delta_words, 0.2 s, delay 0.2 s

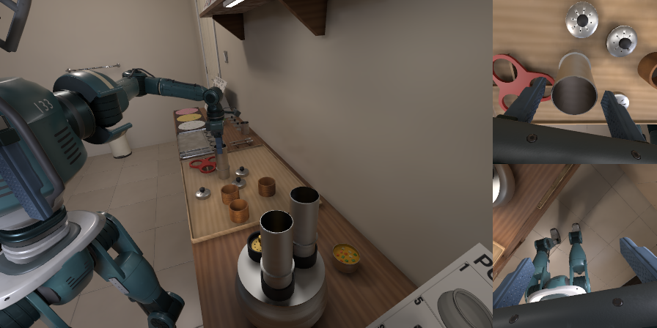R -221 120 109, 0 100 0, -31 0 -95, 110. L -140 391 877, -1 100 0, 7 1 -100, 72. Base. Camera 1364, -4 48 88, 100 8 0

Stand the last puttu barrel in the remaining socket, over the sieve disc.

R right 0 L left 1 down 18 tipaway 0 B500500500
